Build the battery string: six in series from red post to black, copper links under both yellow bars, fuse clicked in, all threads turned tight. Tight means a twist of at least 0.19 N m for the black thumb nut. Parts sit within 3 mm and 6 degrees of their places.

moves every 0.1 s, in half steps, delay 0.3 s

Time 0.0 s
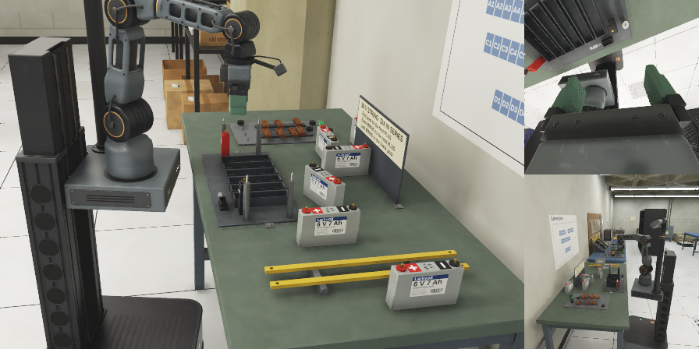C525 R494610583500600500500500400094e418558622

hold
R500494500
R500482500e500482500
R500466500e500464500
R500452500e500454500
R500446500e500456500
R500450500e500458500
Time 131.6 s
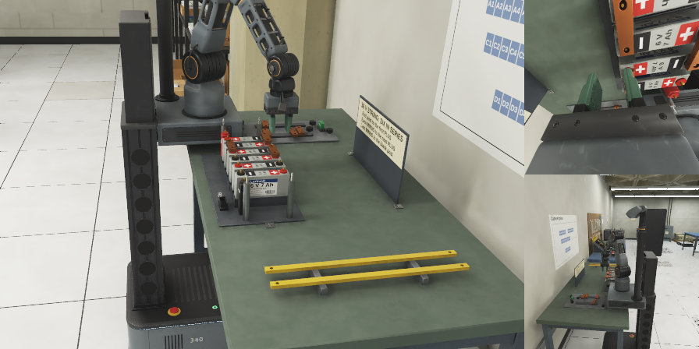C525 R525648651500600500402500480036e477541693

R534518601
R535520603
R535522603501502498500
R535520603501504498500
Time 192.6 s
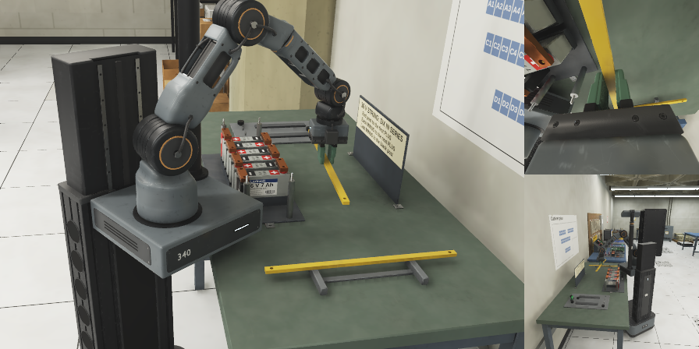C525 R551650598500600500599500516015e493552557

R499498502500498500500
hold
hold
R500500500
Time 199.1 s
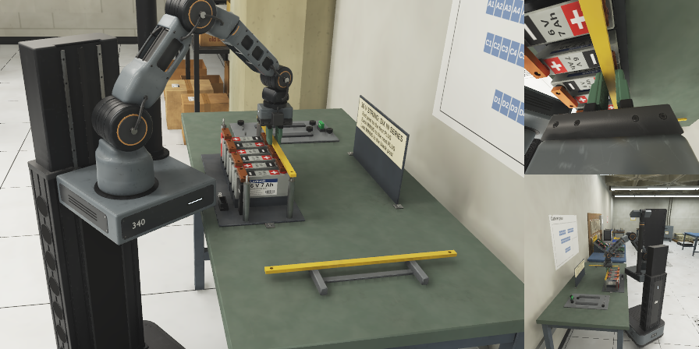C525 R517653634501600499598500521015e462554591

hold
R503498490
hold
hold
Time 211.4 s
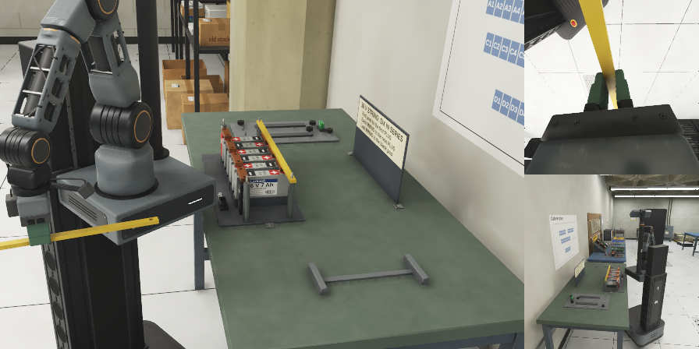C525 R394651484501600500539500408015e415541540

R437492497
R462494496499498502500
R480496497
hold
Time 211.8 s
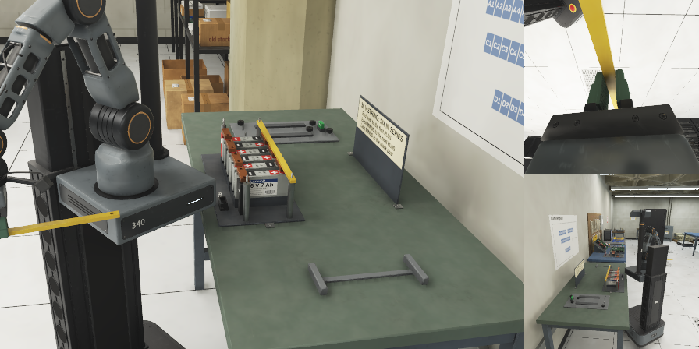C525 R375649484501600500540500408015e409542538

R498500499
hold
hold
hold
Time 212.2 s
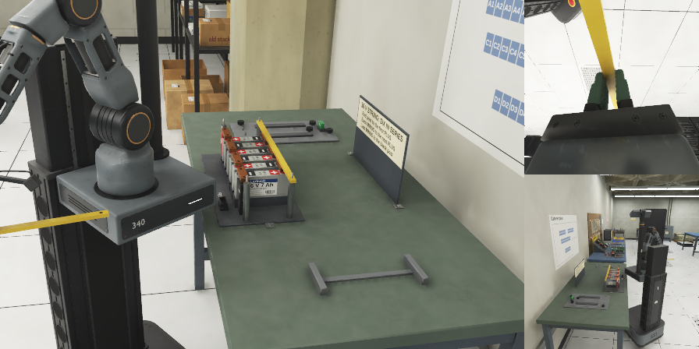C525 R374649484500600499541500409015e408543538

B499500501
B494500503
B487500505
B480500508
B474500511
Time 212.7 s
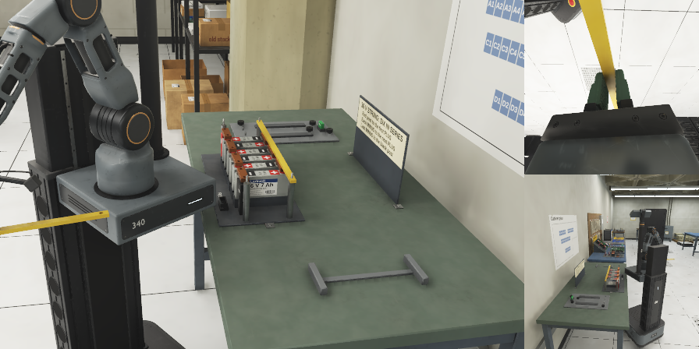C525 R374649484500600500541500409015e408543538

B468500515
B462499517
B456499520
B451499521
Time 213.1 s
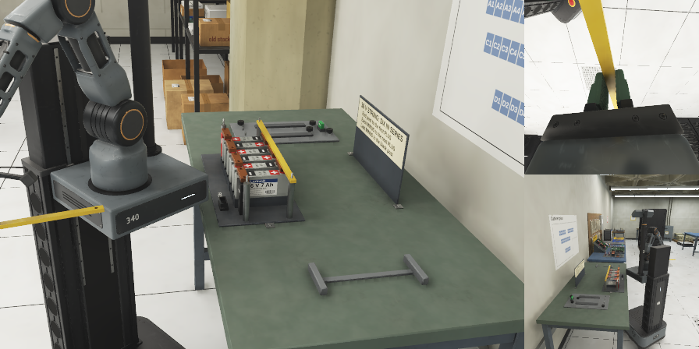C525 R368649490500600500543500410015e401543545

B445499522
B440499524
B437498526
B434498528
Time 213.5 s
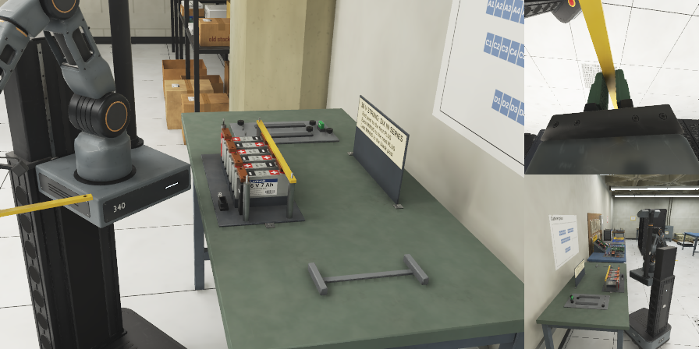C525 R357649503500600500550500413015e388543558

B430498529
B428498529
B426498531
B425498531
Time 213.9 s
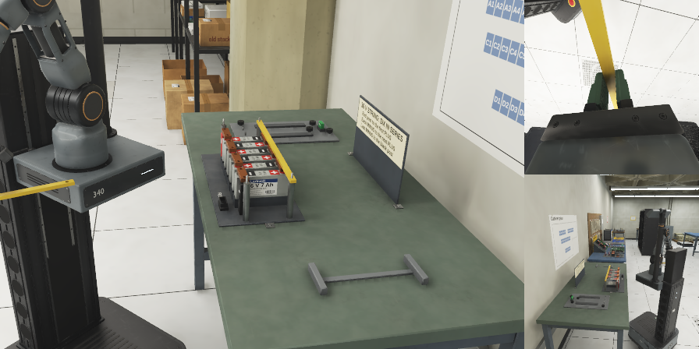C525 R344649516500600499556500417015e368543575

B425498531
R500498500 B425497532
B426497532
B427498529
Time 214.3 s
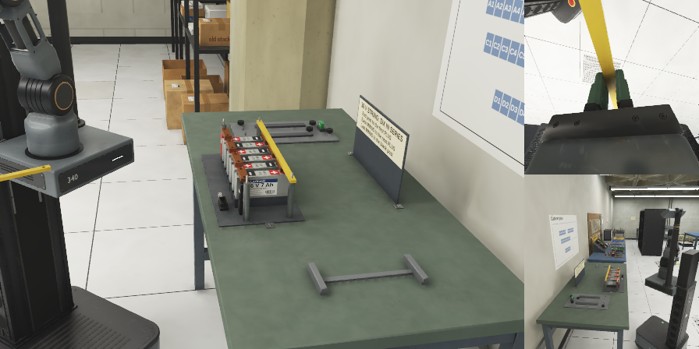C525 R325649531500600499563500423015e345543592

B429498527
B431498528
B434498528
B439498525
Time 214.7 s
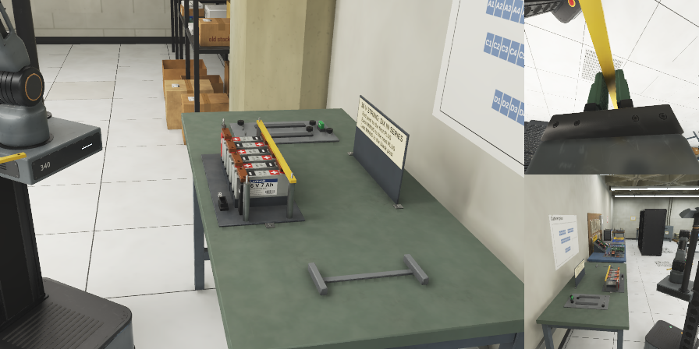C525 R307648543500600499570500429015e320543606

B442498524
B448499521
B453499518
R500500500 B458499517
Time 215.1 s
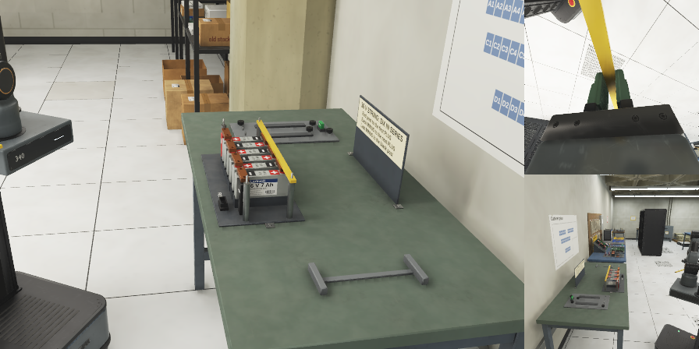C525 R290648553500600499576499435015e298543617

B464499516
B469499512
B476499509
B483499506
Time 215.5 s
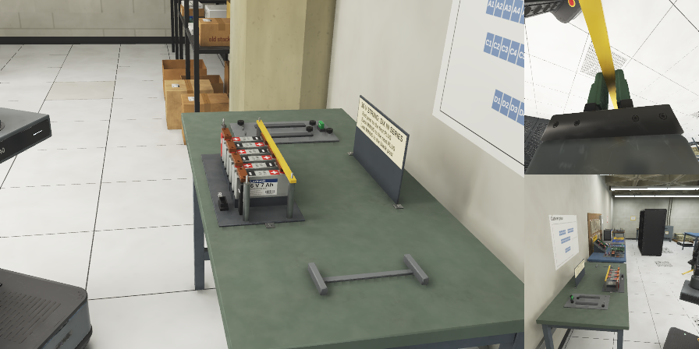C525 R276648559500600499579499439015e282543623

B490500503
B496500503
B503500505
B511500511
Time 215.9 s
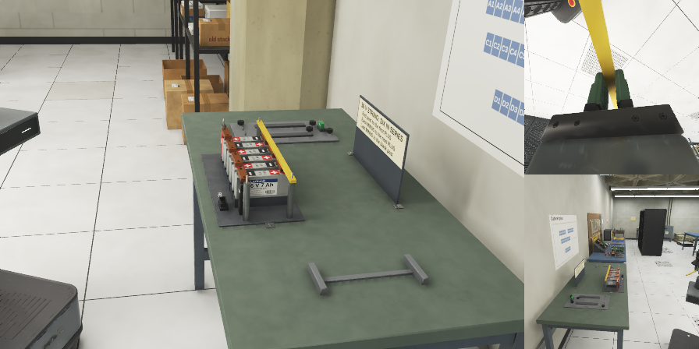C525 R271648561500600499580499440015e275543625

B519500518
B527500525
B534501530
B540501535
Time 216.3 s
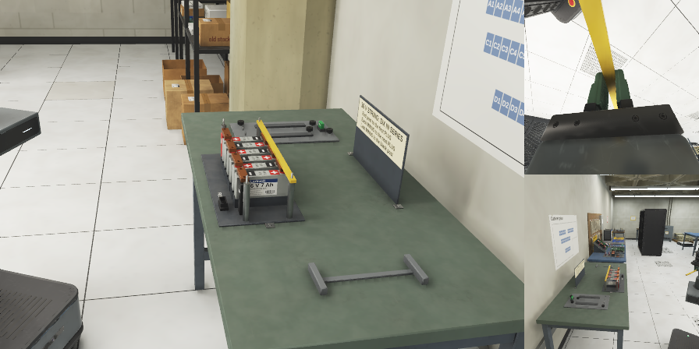C525 R279648560500600499582499442015e279543624

B545502539
B552502543
B557503547
B562503549
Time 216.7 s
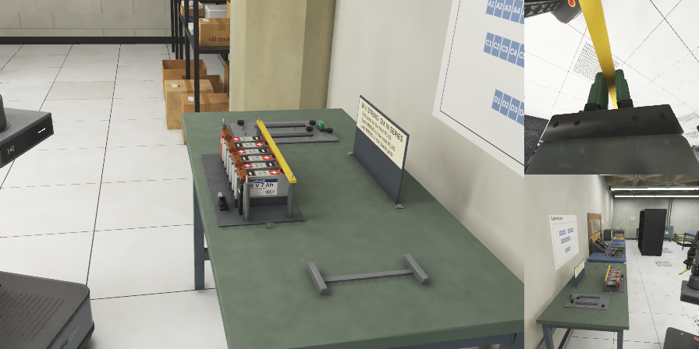C525 R301648558500600499586499449015e298543622

R502498501 B565504552
B569504553
B571504555
B574504555
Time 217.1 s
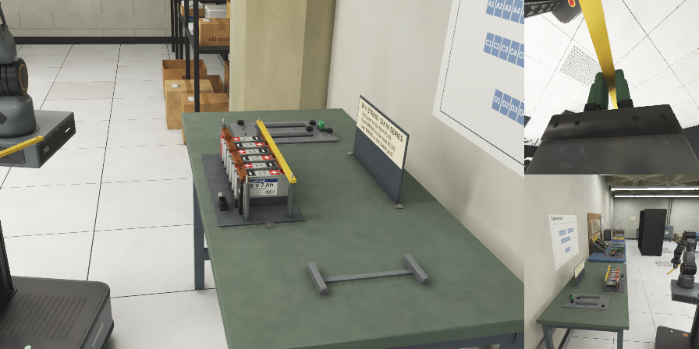C525 R340648560500600500592499462015e328543623

B575505557
R502500501 B575505556
B573504554
B572504552
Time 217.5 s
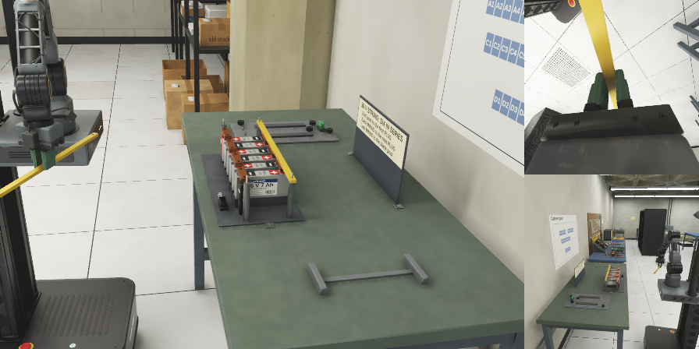C525 R386648568500600500597500478015e363542629

B570504552
B567504550
B563503546
B559503543
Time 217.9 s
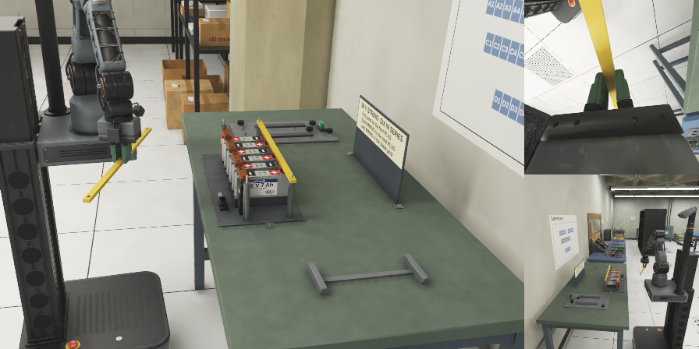C525 R429649584500600500600500494015e397543640

B554503540
B549502536
B543502530
B536502526
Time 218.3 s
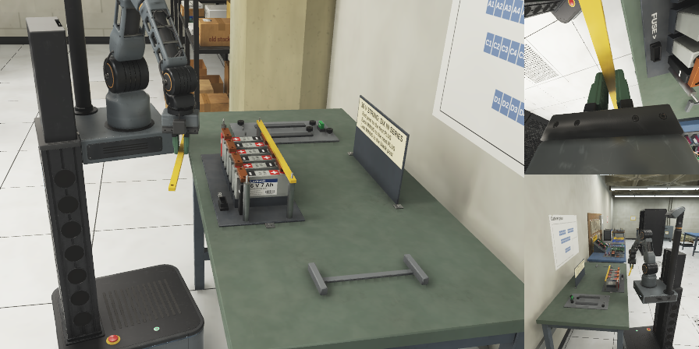C525 R462649603500600500600500508015e423543653

B529501522
R496498499 B522501515
B515501510
hold
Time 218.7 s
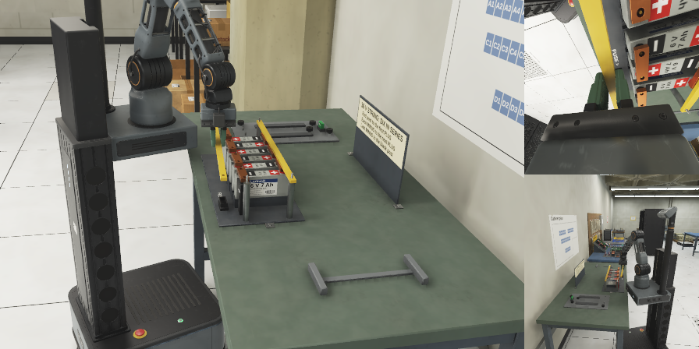C525 R482649616500600500599500516015e438543664

hold
hold
hold
R502500501
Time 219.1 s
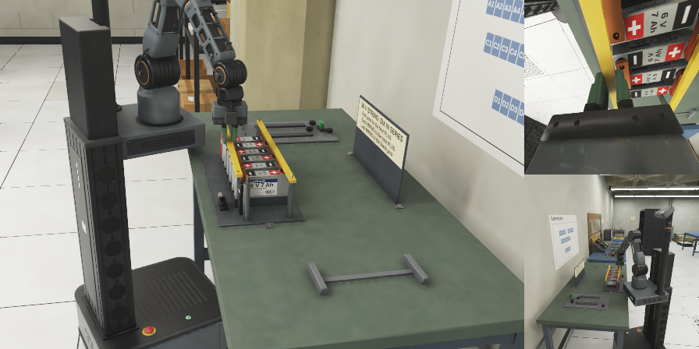C525 R486648619500600500599500517015e442542666

hold
hold
hold
hold
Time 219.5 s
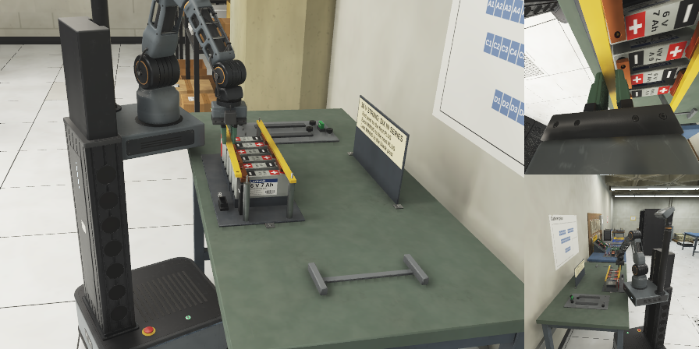C525 R486648619501600500598500517015e442543666

hold
B500500500
R503500503
R506502510500498500500
R508504515
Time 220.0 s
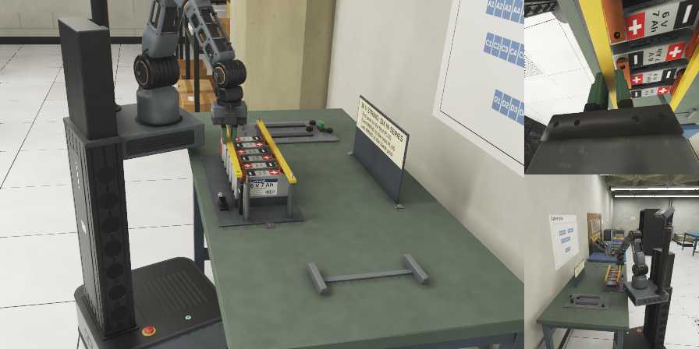C525 R486648620501600500598500518015e442543666

R510504515500498500500
R512502516500498500500
R512504518500496500500
R510504515
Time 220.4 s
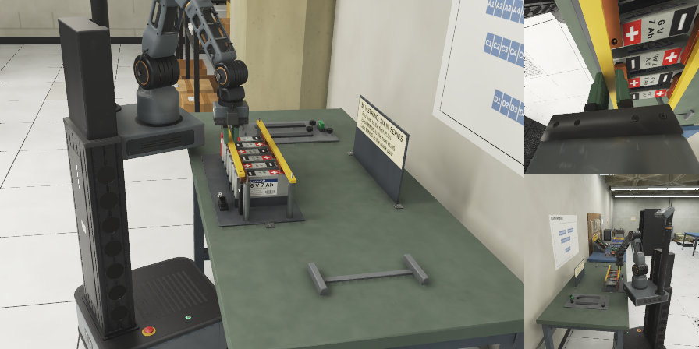C525 R488649623500600500598500519015e442543667

R506502510500498500500
R503500505
hold
hold
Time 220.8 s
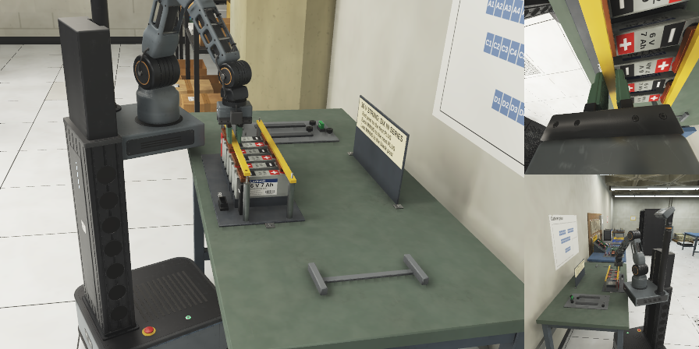C525 R489650625500600499598500521015e443543667

hold
R500500500
R500502500498500499500
R500506500
R499510502
R500512500
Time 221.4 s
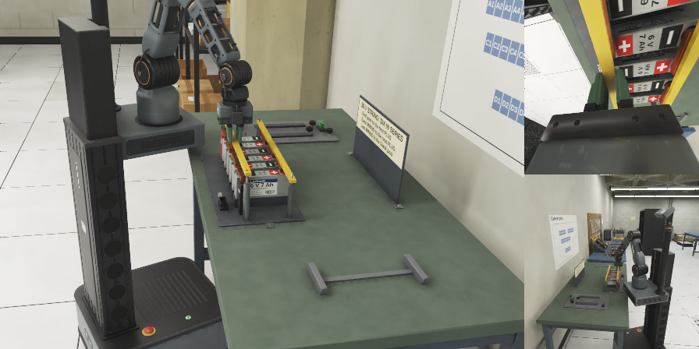C525 R490651625501600499598500521015e443543668

R500510500
hold
R500502500
hold
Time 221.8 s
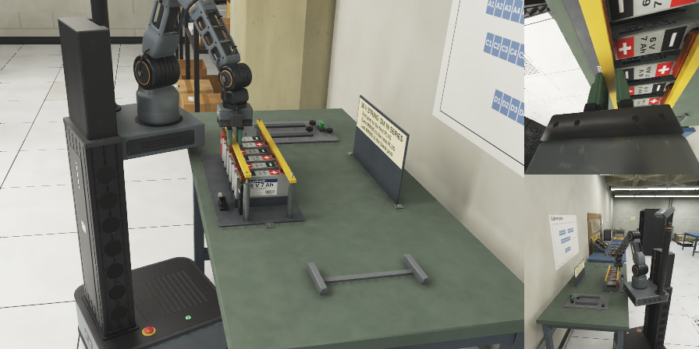C525 R490653625501600499598500521015e444543667

hold
hold
hold
hold
R500502500
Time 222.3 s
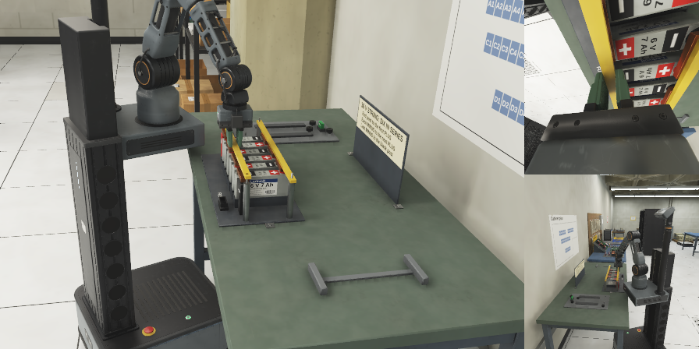C525 R490653625501600499598500521015e444543666

R500506500
R500512500
R500514500
R499514502
R500512500
R500508500
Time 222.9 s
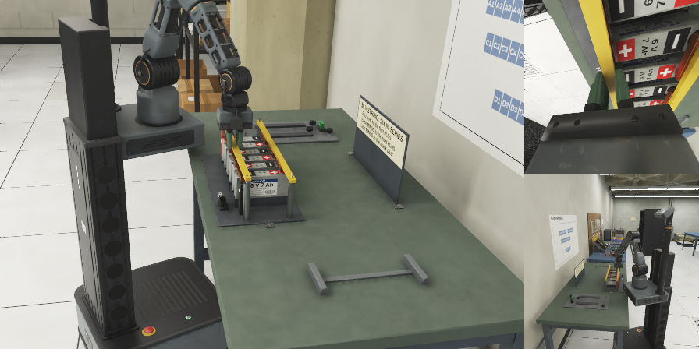C525 R490655625501600499598500521015e446544665

hold
hold
hold
hold
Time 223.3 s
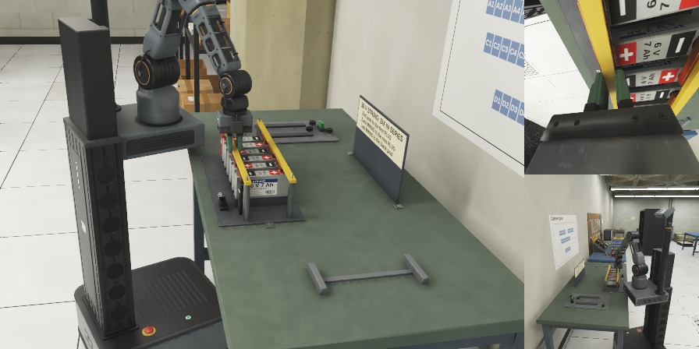C525 R490657625501600499598500521015e447545664

R500502500498500499511
hold
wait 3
R500498500500500500500
hold
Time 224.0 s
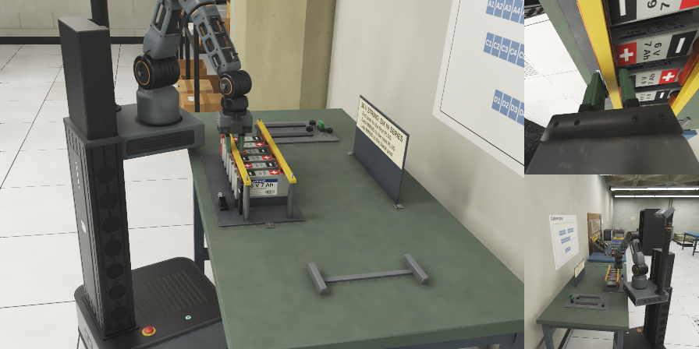C525 R490657625501600499598500521026e447545664

R500494500
R500482500500500500517
R503468505500502500500
R510458515500506500500
R520454531502512501500
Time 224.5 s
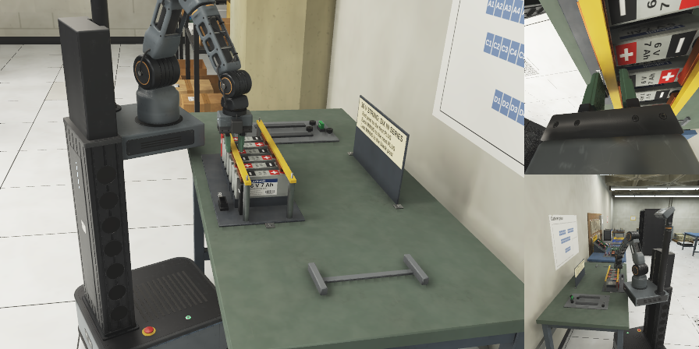C525 R489656626501600499598500521026e446544665

R532460550504518501500
R543476570504524501500
R552490583506530500500
R556498590506532500500
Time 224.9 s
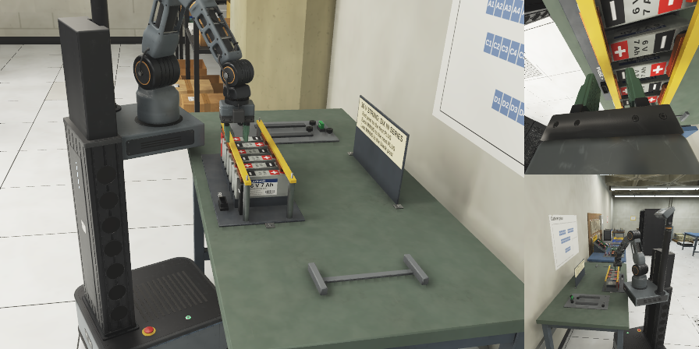C525 R492648630501600500599500515043e442541671

R559500593506534500500
R560500596506534500500
R559500593507534498500
R560500591507534498500
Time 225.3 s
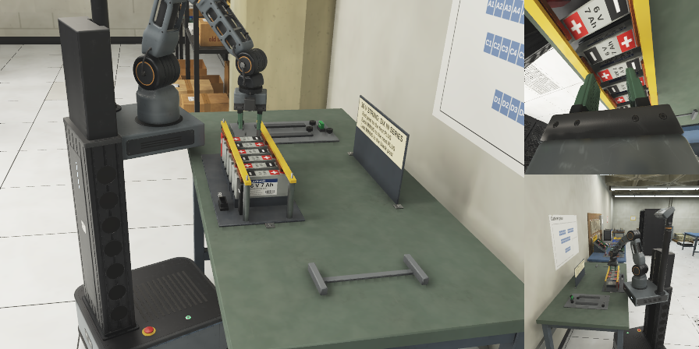C525 R503645648501600503600500493043e445541676

R560502591507534498500
R561506594507534496500
R559510593507534496500
R560516591505534495500
